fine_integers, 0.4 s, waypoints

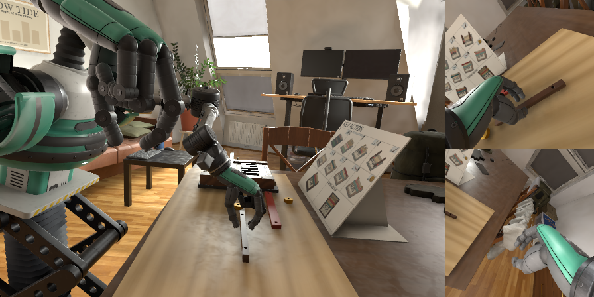R 420 -383 303, 1 0 -100, 100 -1 1, 22, tips 15 28 124, 24 65 125, 6 65 125, -10 40 66, -22 39 59. L 524 -8 44, 5 0 -100, -99 -11 -5, 20, tips 15 -29 124, 24 -64 125, 6 -64 125, -10 -40 66, -22 -39 60. Base. Camera 545 -659 352, -12 97 -20, 99 14 5
41958,-38337,30316,22250,22066,129,2202,1452,2812,12428,2374,6524,12532,616,6502,12494,-988,3982,6568,-2153,3886,5941,52415,-836,4395,-23181,20734,-625,1972,1489,-2943,12435,2364,-6405,12527,625,-6425,12547,-1003,-4018,6633,-2157,-3918,5997,0,0,0

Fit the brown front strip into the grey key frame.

41969,-38309,30355,22250,22065,129,2205,1421,2787,12429,2371,6492,12531,619,6505,12491,-993,3978,6561,-2131,3880,5943,52398,-752,3155,-23185,20729,-665,1956,1528,-2981,12465,2367,-6421,12532,622,-6406,12576,-1006,-4021,6675,-2084,-3907,5982,5,5,0
